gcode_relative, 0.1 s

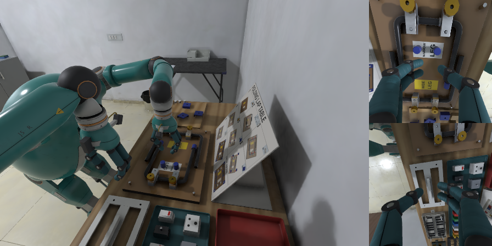R 432 -289 205, 0 0 -100, 100 -9 0, 27, tips 0 -23 145, 12 22 147, -12 22 146. L 508 -62 96, 0 1 -100, -100 0 0, 28, tips 0 23 146, 12 -22 146, -12 -22 146. Base. Camera 694 -573 563, -18 82 -55, 98 19 -4

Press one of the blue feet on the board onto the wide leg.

T1 G91 G1 X9.2 Y17.9 Z-9.1 A0.1 B-0.1 C-1.5 S27.3
T2 G91 G1 X15.4 Y18.5 Z0.8 A0.0 B0.0 C0.0 S27.6
